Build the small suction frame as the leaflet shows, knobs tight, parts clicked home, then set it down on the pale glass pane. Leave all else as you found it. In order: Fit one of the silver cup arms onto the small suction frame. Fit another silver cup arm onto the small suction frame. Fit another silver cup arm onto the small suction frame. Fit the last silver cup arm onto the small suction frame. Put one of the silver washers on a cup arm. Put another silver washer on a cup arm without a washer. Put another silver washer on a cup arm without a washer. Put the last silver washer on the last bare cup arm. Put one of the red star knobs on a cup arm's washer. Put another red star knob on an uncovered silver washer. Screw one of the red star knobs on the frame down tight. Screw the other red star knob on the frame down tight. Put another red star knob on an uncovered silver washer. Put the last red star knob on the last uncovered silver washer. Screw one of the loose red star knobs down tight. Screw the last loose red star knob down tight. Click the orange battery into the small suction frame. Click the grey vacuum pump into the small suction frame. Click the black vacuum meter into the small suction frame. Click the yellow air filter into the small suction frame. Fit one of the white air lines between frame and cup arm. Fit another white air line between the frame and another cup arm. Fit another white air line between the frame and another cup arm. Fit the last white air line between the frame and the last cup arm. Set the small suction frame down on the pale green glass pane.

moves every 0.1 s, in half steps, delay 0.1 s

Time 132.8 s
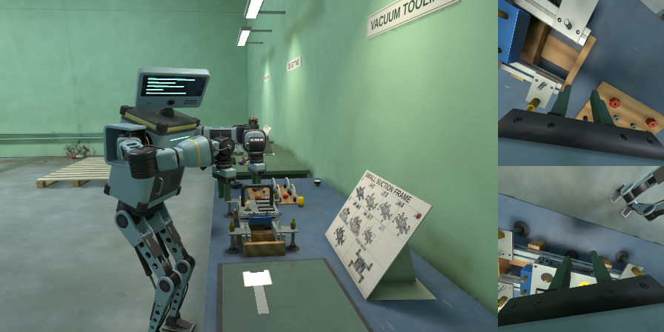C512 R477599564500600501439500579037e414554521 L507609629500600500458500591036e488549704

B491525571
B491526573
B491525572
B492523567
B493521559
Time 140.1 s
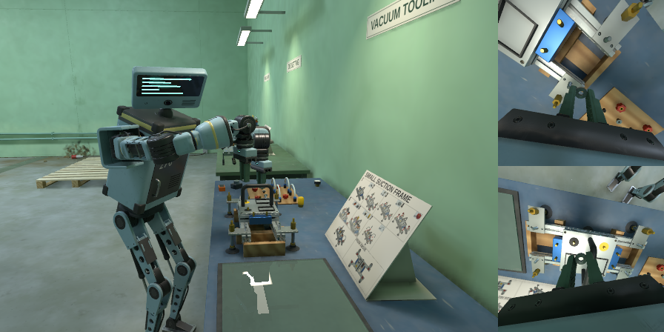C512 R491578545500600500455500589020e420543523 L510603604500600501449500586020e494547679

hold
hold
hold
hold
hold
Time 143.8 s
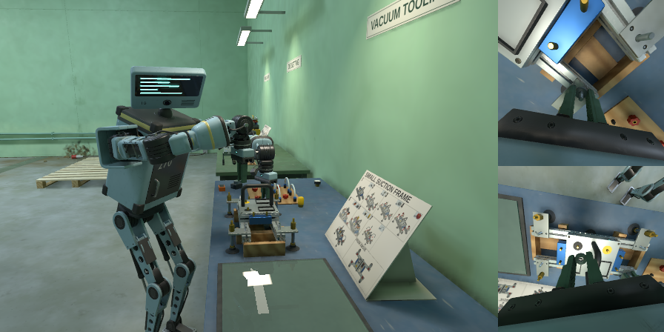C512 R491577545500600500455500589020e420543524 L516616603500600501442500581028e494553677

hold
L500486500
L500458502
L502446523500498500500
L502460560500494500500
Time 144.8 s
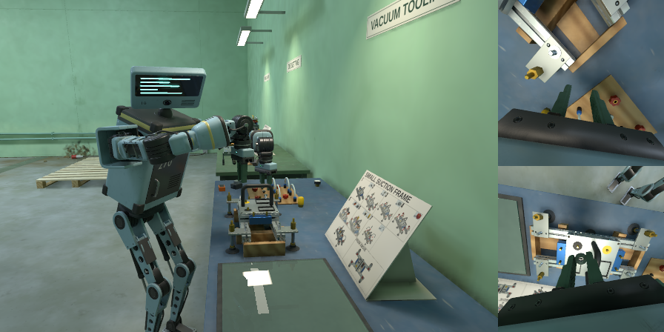C512 R491578545500600500455500589020e420543523 L517612630501600500434500575036e496552707

L505544609502484500500e482510598
L507542609500486500500
L505540607500486500500
L504536595500488500500
L504528574
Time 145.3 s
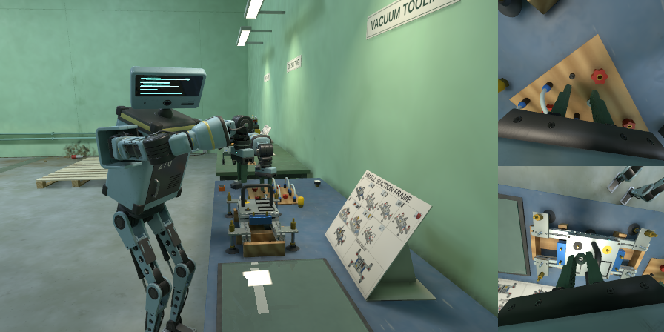C512 R491577545500600500455500589020e420543523 L518623659501600500424501565036e489555732

L503518547500498500500
L500508520502498500500
L499502504
hold
hold
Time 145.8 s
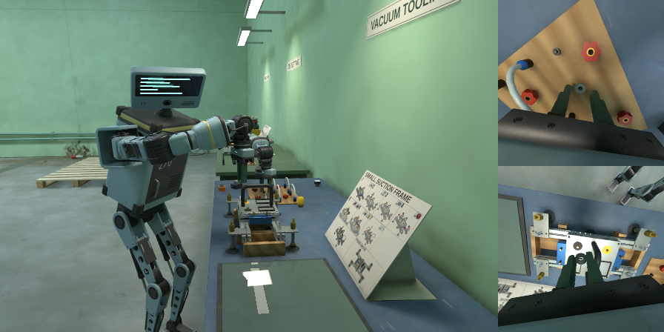C512 R491577545500600500455500589020e420543523 L518626668501600500422500563036e487556737

L502510498500500502500
L502520498
L500524498
L500518500
L500510500
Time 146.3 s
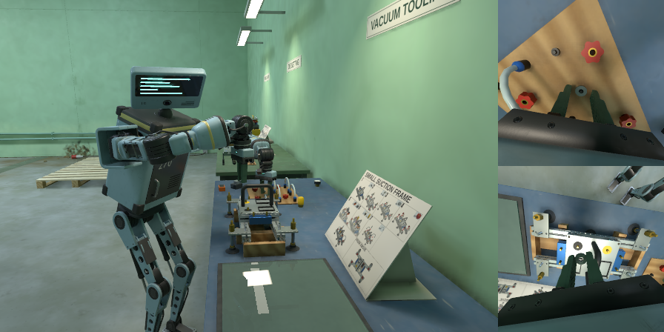C512 R491578545500600500455500589020e420543523 L518630667500600500422499563036e487558736

hold
hold
L500500500498502500464
hold
L500500500500500500500
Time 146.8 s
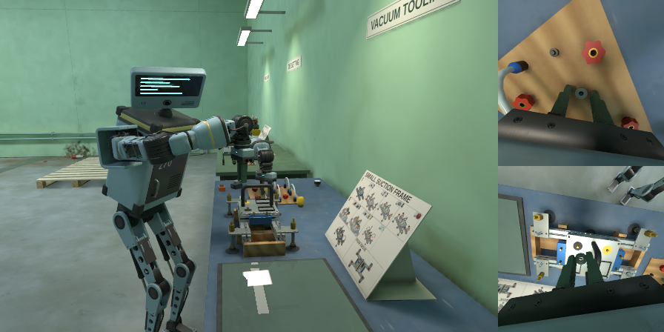C512 R491577545500600500455500589020e420543523 L518631668500600500423500564024e487558736

hold
hold
hold
R502514482500504500500 L498476498
R503530462500508500500 L494450489500502500500
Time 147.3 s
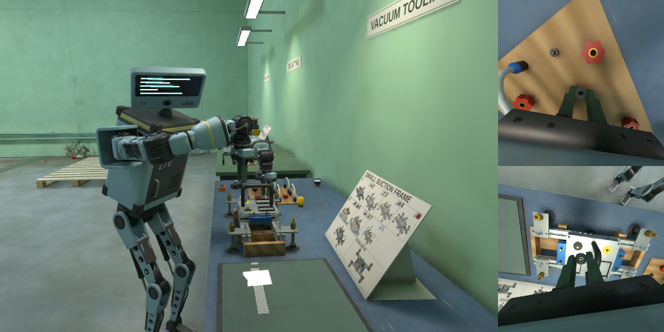C512 R491578544500600500456500590020e420543523 L518629667500600500423500563021e487558736

R505548442500516500500 L482442460500506500500e512474480
R508558430500522500500 L465450430500512500500e521478455
R509564422500528500500 L458460414502516500500e527486438
R509564422500530500500 L455468408500520502500e526490430
R507566424498528500500 L452474405500524502500e523492423
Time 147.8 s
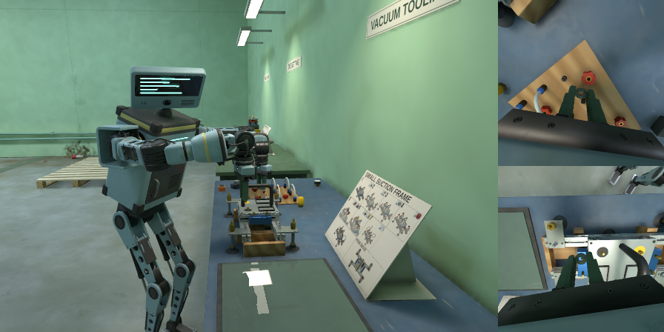C512 R493594525499600501477499597020e418550521 L510617649500600500431500572021e492553724

R508556428498524500500 L454470403500526500500e520488418
R507548442498516500500 L454472405500526500500e517488414
R506536460498510500500 L452474405498526500500
R502516480 L454472405498526500500
R501504494500502498500 L454474405500526500500
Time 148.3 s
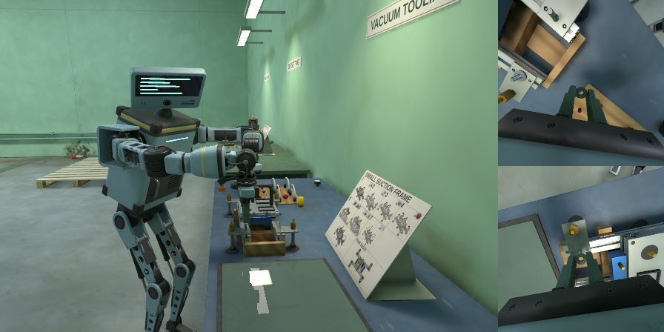C512 R495605512499600500490500600020e419554522 L497609623500600500451500587021e496550700

L453484407500522500500
L455492409500518500500
L463500427498514500500
L474504448498510500500
L487504473
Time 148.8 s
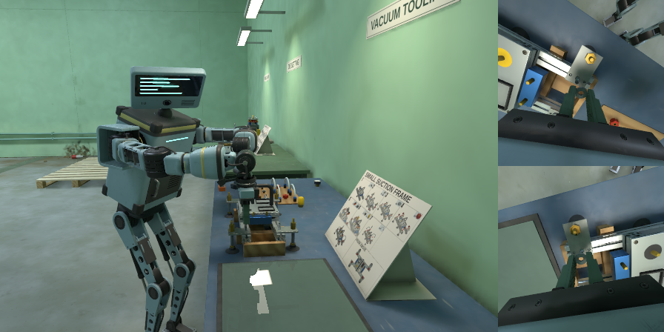C512 R495605511500600500491500600020e419554522 L487607601500600500465500594020e494550679

hold
hold
hold
L500502500
R498502500 L500506500502500500500
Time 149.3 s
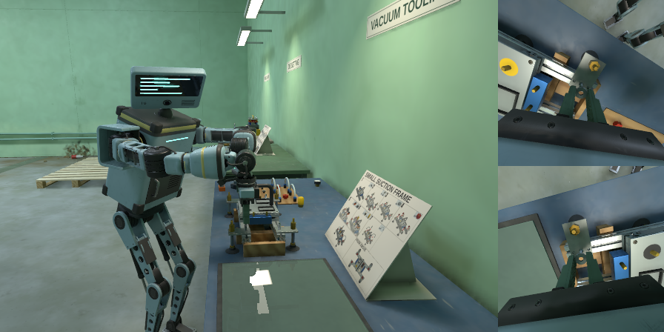C512 R495605512500600500491500600020e419554522 L486607600500600499465501594020e494550678

R498506500 L500510500
R500510500 L500510500502500500500
R500512500 L500510500
R500512500 L500512500
R500512500 L500512500
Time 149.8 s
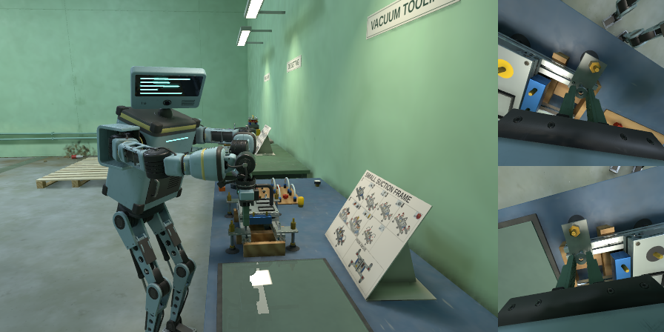C512 R495608512500600500491500600020e419556522 L486610600499600501466499594020e494551677

R500512500 L500512500
R500510500 L500512500
R500510500 L500512500
R500512500 L500510500
R500512500 L500510500
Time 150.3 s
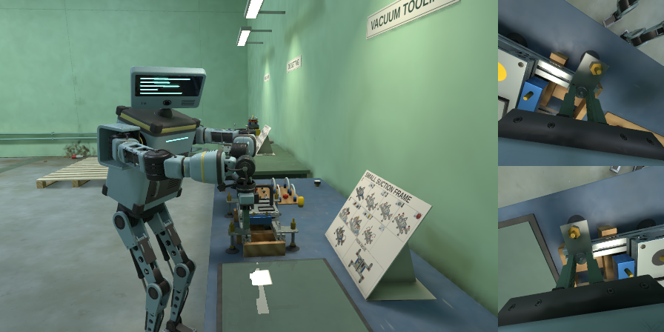C512 R495611512500600500491500600020e418557522 L486613600499600501466499594020e494553677

R500510500 L500510500
R500510500 L500510500
R500508500 L500508500
R500506500 L500506500
hold
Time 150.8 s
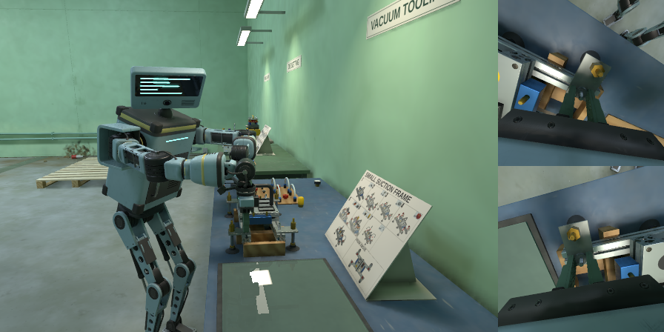C512 R495613512500600500491500600020e419558523 L486616600499600501466499594020e494554677

hold
R500500500500500500516 L500502500500500500516
hold
hold
hold
hold
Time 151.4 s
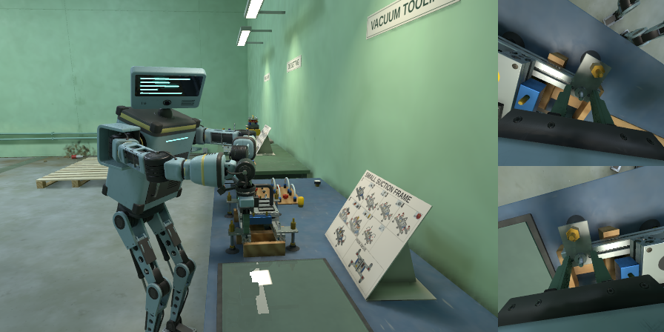C512 R495613512500600500491500600036e419558522 L486616600500600501466499594036e494554677

R500484502 L500484502
R501460504 L500456502500498500510
R498436520500496500500 L509448526500480500500e507466528
R493424546500492500500 L520464565500454500500e513474566
R491422567500488500500 L530488587500432500500e515490589
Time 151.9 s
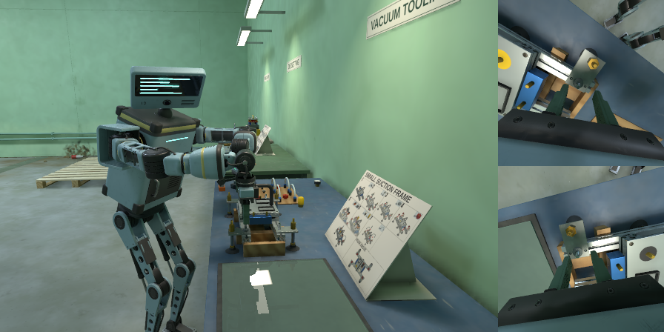C512 R494601516501600500488500599036e417553521 L488607607500600501450499587046e495549684

R490426582500484502500 L531508592500418502500e510504592
R487432585500480502500 L530518585500410502500e505508587
R489432586502476500500e505466505 L527518579500408500500
R486438589502474500500 L526518576502410500500
R485442595502474500500 L527518579500410500500
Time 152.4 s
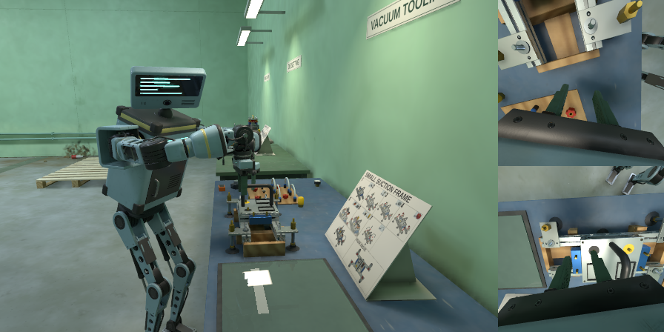C512 R491582539501600500469501595036e418545521 L496610630500600500403500523046e496550707

R486456601502474502500e517464520 L528520583500410500500
R486468603500472502500e520464524 L530520587500410500500
R487498595500476502500e520488522 L528518583502426500500
R489536577502484500500 L523516568502448502500
R491570553502490500500 L514512542500470500500
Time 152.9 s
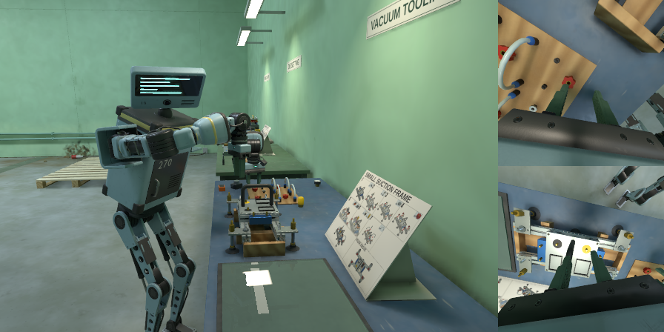C512 R487579565500600500449500586036e423541527 L503616652499600500412500452046e491553728

R496588532 L507502516
R496588520502498500500
R495570513502498500500 L500500500502500500500
R498542508500498500500
hold
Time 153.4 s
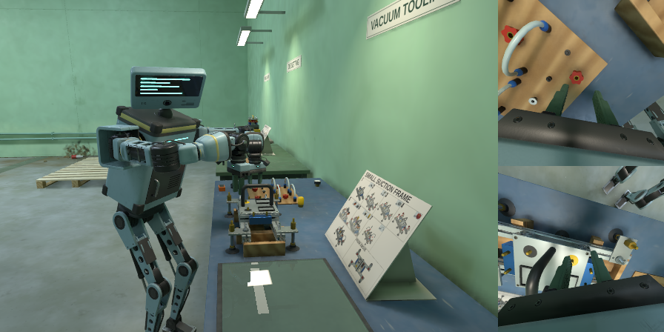C512 R486598571500600500446500584036e424552527 L504616654500600501415500448046e490553730

hold
R500500500
hold
B501502504
B502507515
B504514529
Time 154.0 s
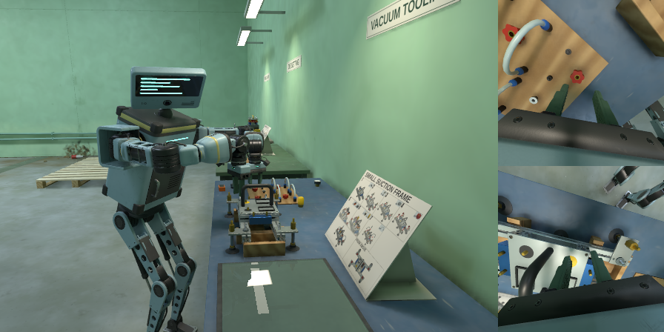C512 R488599573500600500445500583036e427552529 L504616657500600501415501447046e490553732

B505521543
B507526554
B508530563
B508533569
B508535572
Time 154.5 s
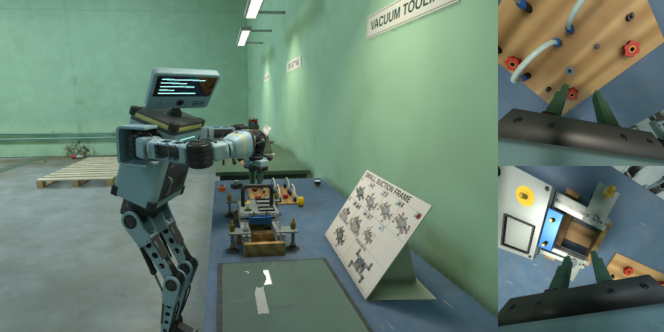C512 R510599610499600500428500570036e459552554 L508616695500600501429500430046e477553766

B508535571
B508532567
B507529560
B506524550
B505518539
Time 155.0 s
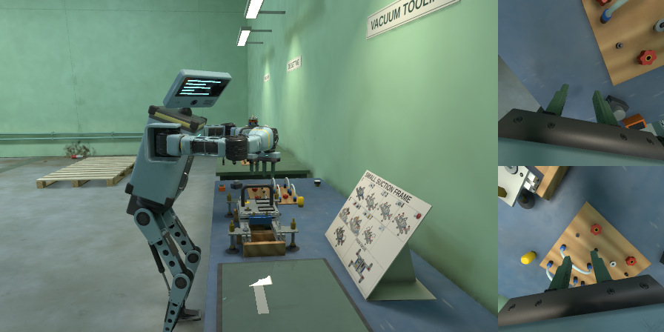C512 R524599658499600499414500551036e488552591 L501616740500600500447500415046e455553801

B503512526
B502505511
L499500496500500500500
hold
hold
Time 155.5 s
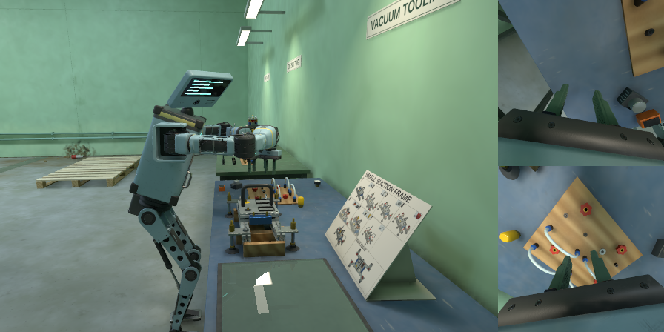C512 R525599666500600500412500547036e492552598 L499616747500600500451500413046e450553807

hold
hold
hold
hold
R495518513500496500500
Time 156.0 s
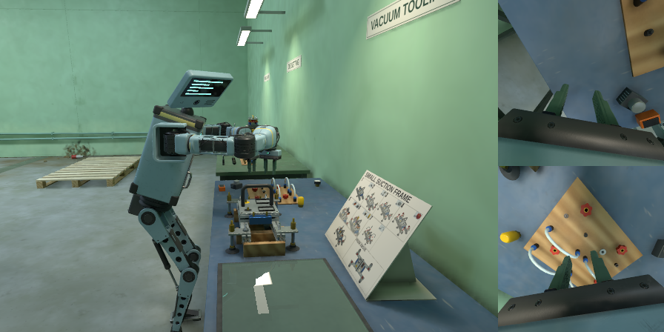C512 R525599667500600500412500547036e492552598 L499616748500600500451500413046e450553807

R488538530500488500500
R481558545500478500500
R479570553500472500500
R479576557502470500500
R479572555502470498500
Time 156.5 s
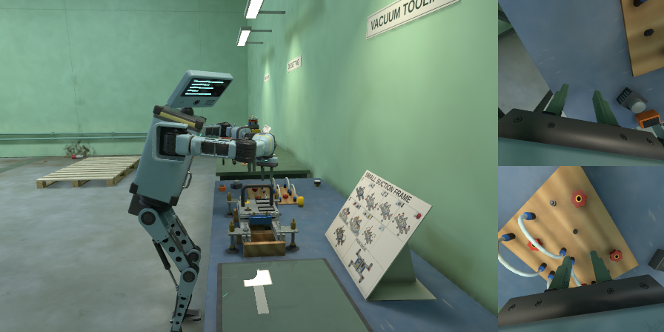C512 R520615679499600500404499528036e493560607 L499616748500600500451500413046e450553807

R481558545500478498500
R486542532500486500500e498516528
R493522517
hold
hold
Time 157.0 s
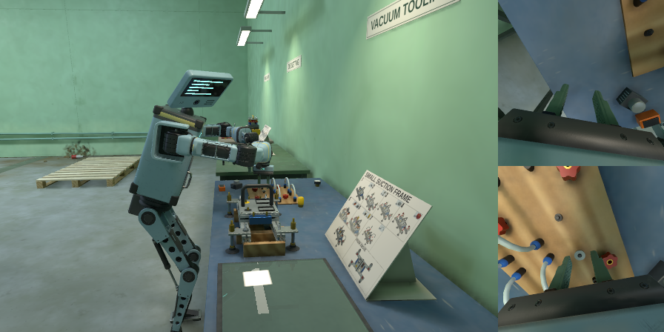C512 R517624686500600500401500516036e493565614 L499616748500600500451500413046e450553807

R500500500
R502502500
R504510501
R506520501500500498500
R504522501
R502518500
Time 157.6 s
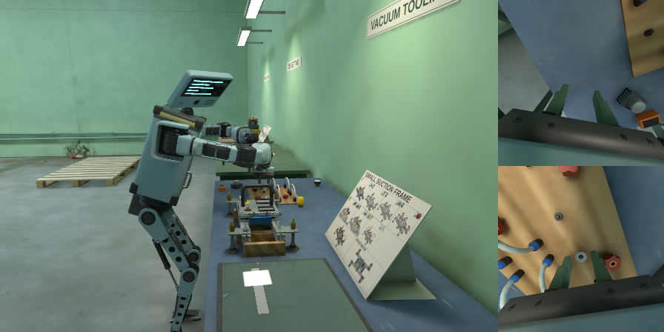C512 R518628686500600500401500516036e492567614 L499616748500600500451500413046e450553807

R500510500
hold
hold
R500500500500500500464
hold
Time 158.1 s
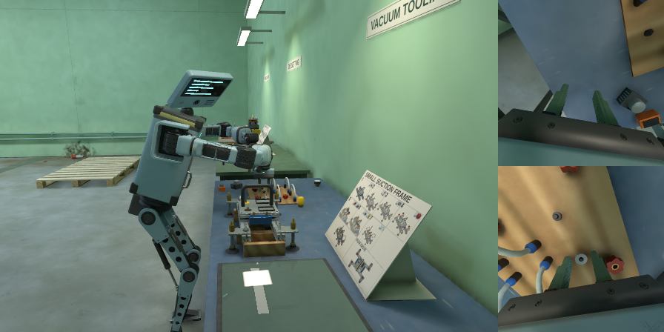C512 R518629686501600500401501516027e492567614 L499616748500600500451500413046e450553807

hold
hold
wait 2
R501476496
R500454488 L501500496
R502450458500502500500 L502504472500504500500
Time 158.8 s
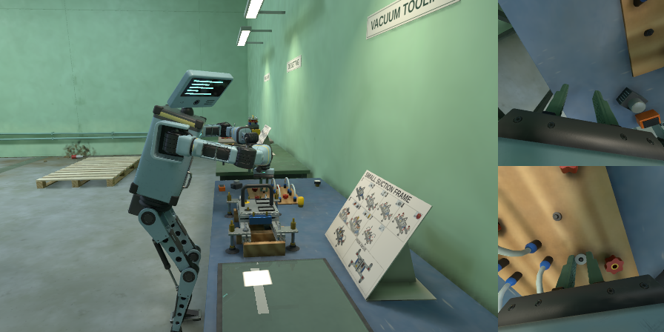C512 R518625686501600500401501516020e493565613 L499616748500600500451500413046e450553807

R501460425500506502500e496476426 L505510442500508500500
R503474403500508502500e490480408 L508514410500514500500
R502484396500508500500e482488407 L510518390500520500500
R501490394500508500500e474492405 L509520383500524500500
R501492394500508500500e469492410 L511518382500526500500
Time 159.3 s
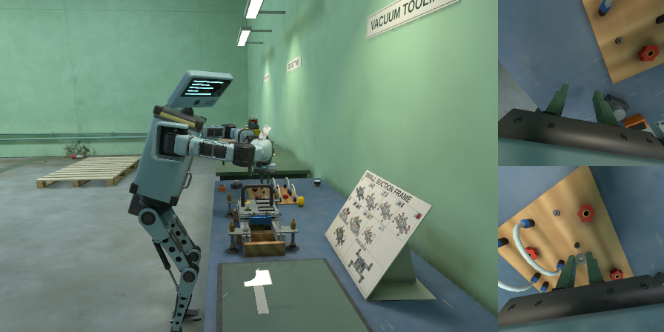C512 R519617663501600500402501522020e489561589 L501620727500600500441500420046e465556791

R502496398500508502500e464494415 L511518384500524500500
R501498404500508502500e464494426 L510518388498522500500
R501498423 L506516407498516500500
R501500443500502500500 L505512434500510498500
R502498472 L505504466
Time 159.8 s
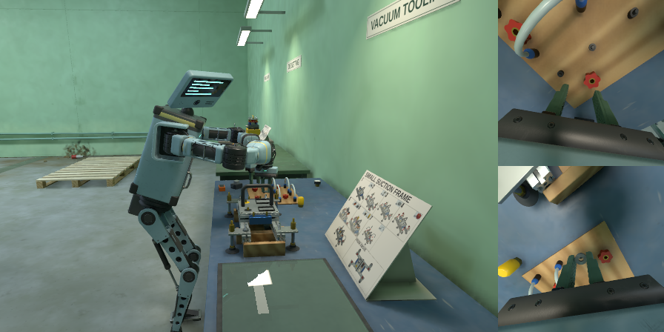C512 R519616638500600501404500527020e480559571 L504625698499600500426500432046e477560769

R500500492 L500502490498502500500
hold
hold
L498514500
L498530500
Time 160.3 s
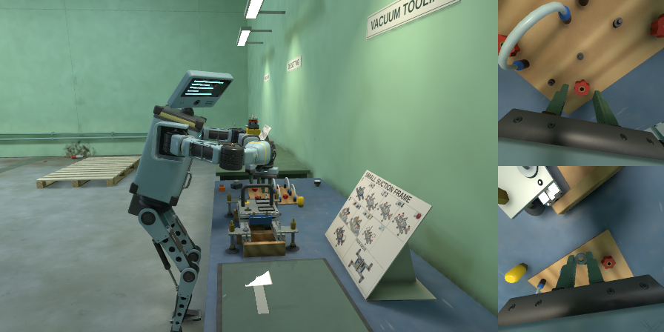C512 R519616636500600501404500528020e480559570 L504625696500600500425500434046e477560768

L498534502
L500528502
L500516500
hold
hold
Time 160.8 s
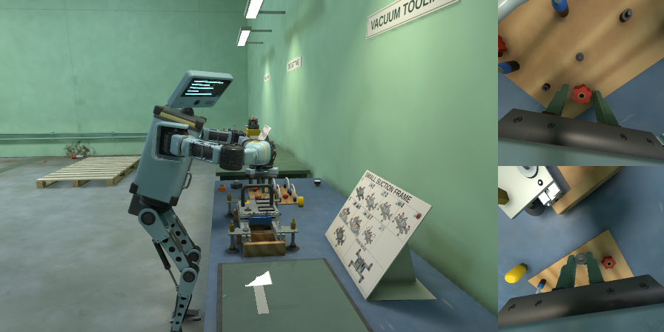C512 R519616636500600501404500528020e480559570 L503632696500600500425500434046e477564767

L500500500500500500460
L500500500500500500460
L500500500500500500462
hold
hold
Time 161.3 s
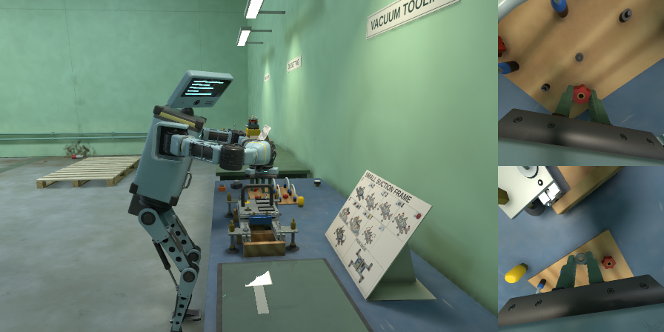C512 R519616636500600501404500528020e480559570 L503632696500600500425500434028e477564767

hold
R501486476500506500500 L499478504500496500500
R502472449498512500500 L500452510500492500500
R503456425500518500500 L500428518500478500500
R504448409500522500500 L496418530500462500500
R505444401500528500500 L497414538500446500500
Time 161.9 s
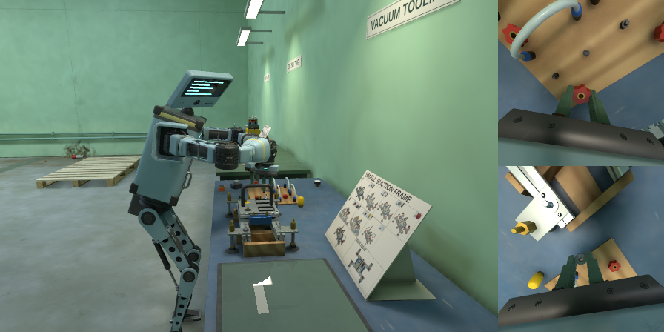C512 R520608621501600501408501540020e472555560 L503618700501600499437500422028e476557772

R504444399498532502500e451470451 L498420542500432502500e487454536
R504442399498536502500e452470456 L498438542500426502500
R506442399498538500500e454476462 L498456542500424502500
R504444399498540500500e458482467 L498474542500426502500
R506442399500542500500e459480471 L500480543500430502500
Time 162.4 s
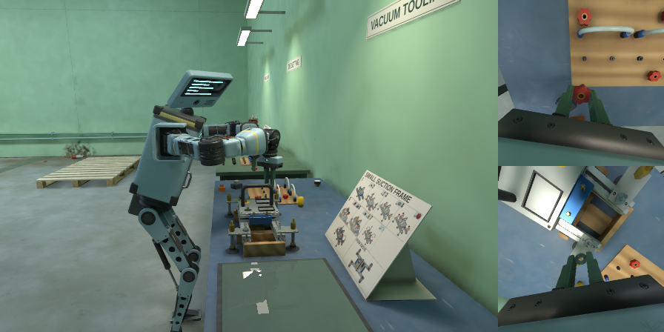C512 R521592593501600500427501568020e460549548 L503602711501600499501499400028e471549782

R506444399500542500500 L498492540502442502500
R506444397498544500500 L500494533502458500500
R505456393498546502500 L500500518500478500500
R505464391498546500500 L501500506
R504482387498546500500
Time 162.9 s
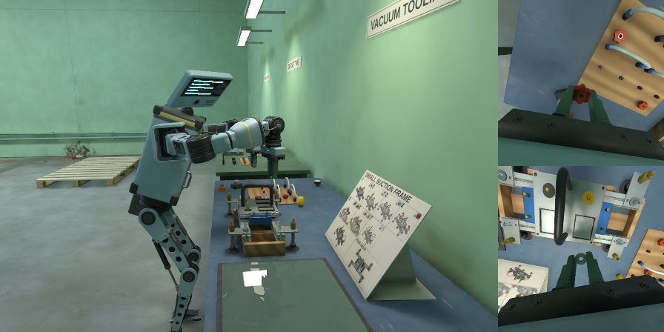C512 R522579565500600500462500592020e451545543 L502601718500600500533500406028e468548788

R505502385498546500500 L500500500
R505528391498542500500
R504550397498538500500
R503564403498534500500
R504572409498528500500e496510499
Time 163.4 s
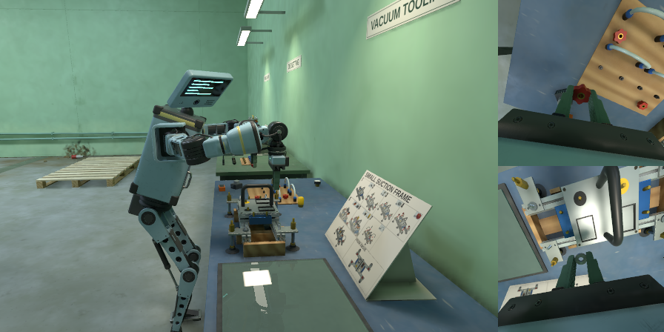C512 R523587535500600500499500600020e448548541 L502601718500600500533500405028e468548788

R505574411498524500500e503510505
R505570415498522498500e513514507
R505558432498516498500
R504542450498510500500
R503522476
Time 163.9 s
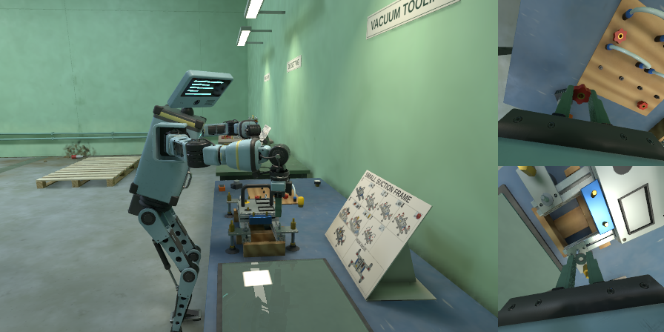C512 R524603515500600500517500598020e452551544 L502601718500600500533500405028e468548788

R501510494
R502502500
hold
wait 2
R502504502500500498500
R503508505502500498500
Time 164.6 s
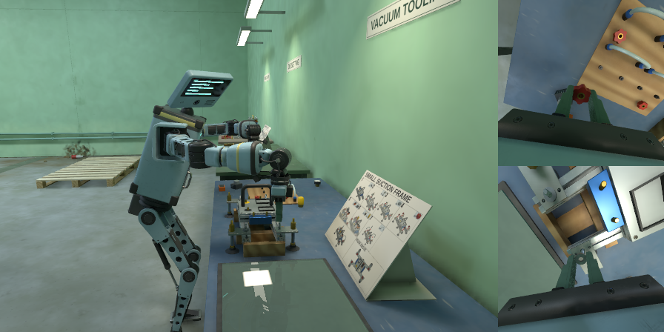C512 R524605514500600499517501598020e453552544 L502601718500600500533500405028e468548788

R503510505502500498500
R504508503
R500508500
R500510500
R500512500
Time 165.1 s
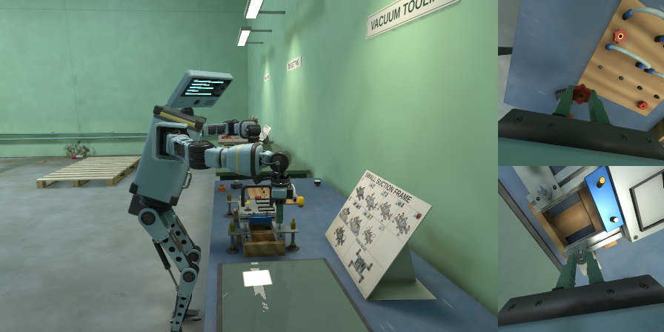C512 R525607515501600500517500598020e453552544 L502601718500600500533500405028e468548788

R500512500
R500510500
R500510500
R500512500
R500512500
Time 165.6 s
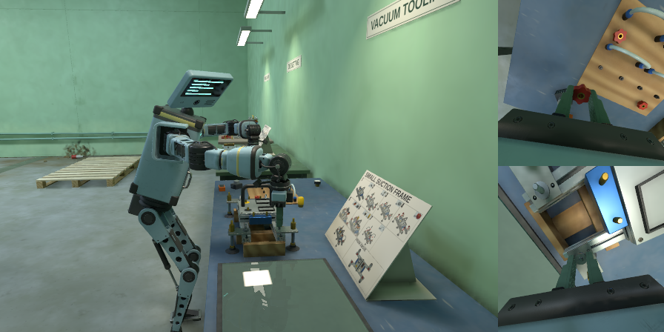C512 R525610515501600500517500598020e453554544 L502601718500600500533500405028e468548788

R500510500
R500510500
R500510500
R500510500
R500506500
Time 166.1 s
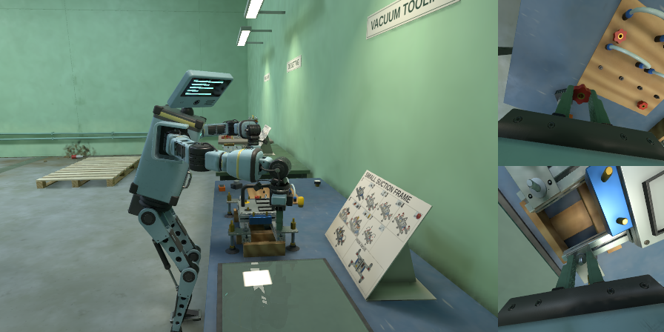C512 R525613515501600500517500598020e453555544 L502601718500600500533500405028e468548788

hold
R500502500
hold
hold
R500502500500500500516
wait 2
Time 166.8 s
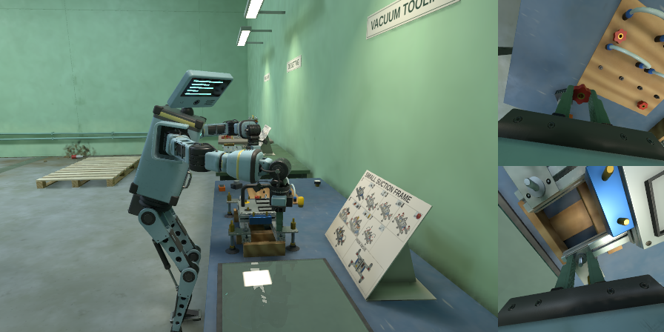C512 R525613515501600500517500598036e453555544 L502601718500600500533500405028e468548788

hold
R500492500
R500468500
R503442515
R508426544500496500500
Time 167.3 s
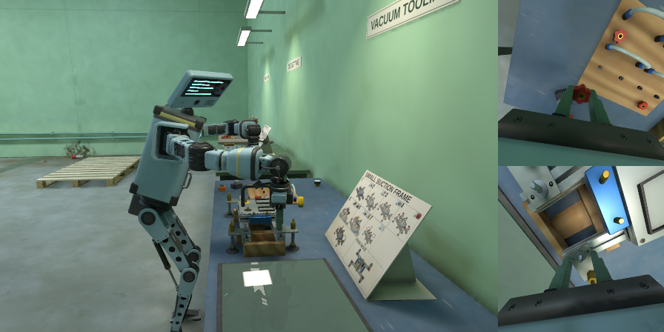C512 R525607516501600500518500598036e452553544 L503601718500600500532500405028e468548788

R511424569500494500510
R512428584500494500500e496476497
R513434590500492502500e505476503
R514438595500490502500
R515446597502490500500
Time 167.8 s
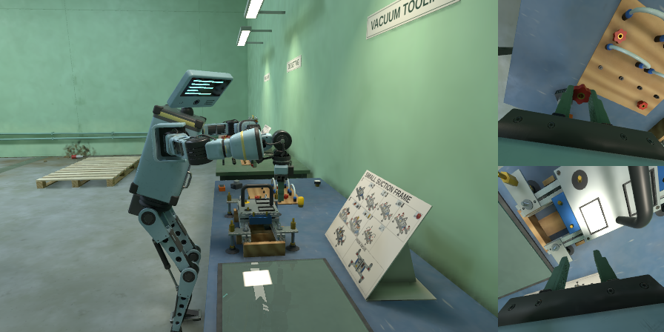C512 R528588539501600499510501599046e452547544 L502601718500600500533500405028e468548788

R517458601502488500500
R515480607502486500500
R515502609500486500500
R517518609500486502500e532500523
R517524611502484500500
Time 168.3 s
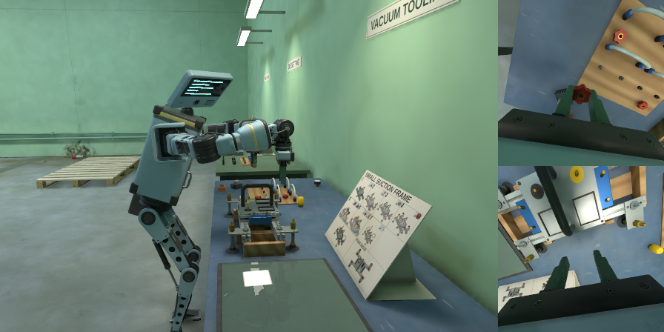C512 R532584568501600499498501600046e460546548 L502601718500600500533500405028e468548788

R517526611502484500500
R515526609502484500500
R517526609500484500500
R517526609500484500500e548504546
R515526609500484500500e547504550
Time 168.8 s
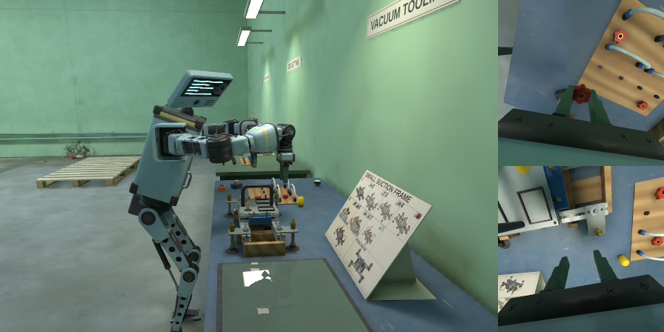C512 R537591598501600500483500598046e472548559 L502601718500600500533500405028e468548788

R515524609502484500500e548508556
R517526609502486500500e549510563
R517526609500486500500e548510569
R517526609500486500500e543510572
R515524609500486500500e540508577
